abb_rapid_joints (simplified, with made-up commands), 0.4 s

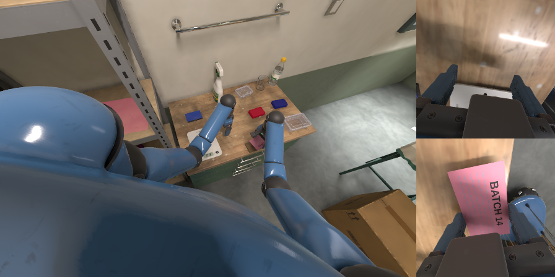R joints -15 28 73 0 -101 48, 586 -81 43, 0 0 -100, -54 -84 0, 76. L joints -7 23 85 0 -108 -37, 566 152 67, 0 0 -100, -70 -71 0, 94. Torso joints 680. Camera 90 29 788, 44 21 -87, 44 -90 0
T_ROB_R: MoveAbsJ [-15.0,28.3,72.7,-0.1,-101.0,47.6], v10, fine, tool0;
T_ROB_R: g_MoveTo 75.6;
T_ROB_L: MoveAbsJ [-7.5,23.2,85.2,0.2,-108.5,-37.0], v10, fine, tool0;
T_ROB_L: g_MoveTo 94.0;
Set_torso [680.1];

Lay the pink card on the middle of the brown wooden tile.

T_ROB_R: MoveAbsJ [-19.0,24.2,77.3,0.0,-101.4,63.4], v150, fine, tool0;
T_ROB_R: g_MoveTo 73.0;
T_ROB_L: MoveAbsJ [-7.5,23.3,85.0,0.2,-108.4,-37.0], v10, fine, tool0;
